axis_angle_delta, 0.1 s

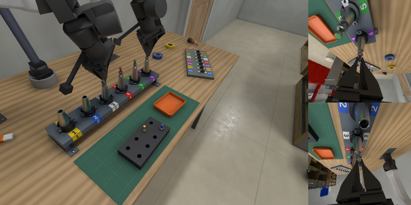R 339 34 154, -13 54 -83, -97 -23 0, 10. L 356 272 155, 26 35 -90, -79 61 1, 10. Camera 686 -269 472, -32 65 -69, 85 52 9

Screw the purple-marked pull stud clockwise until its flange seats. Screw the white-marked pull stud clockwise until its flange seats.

right position: 0.0 0.0 0.0; rotation: -0.01 0.00 -1.00 19.8; gripper: 0.0
left position: 0.0 0.0 0.0; rotation: -0.02 0.01 -1.00 21.2; gripper: 0.0
